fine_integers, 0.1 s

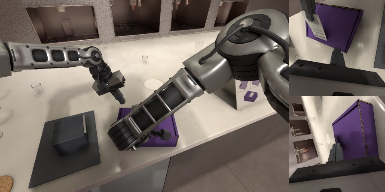R 477 -30 135, 77 -35 -54, -57 0 -82, 0. L 554 85 150, 2 -41 -91, 2 91 -41, 0. Base. Head -1 38. Camera 126 -1 510, 79 -1 -62, -2 -100 0
47680,-2982,13526,-15495,18782,-11988,27,55363,8538,14983,182,30515,-6481,0,0,0,0,-160,6665

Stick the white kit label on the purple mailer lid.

46980,-2972,12526,-15493,18785,-11972,130,55301,4660,13813,198,30716,-5411,0,0,-2,-3,-164,6665
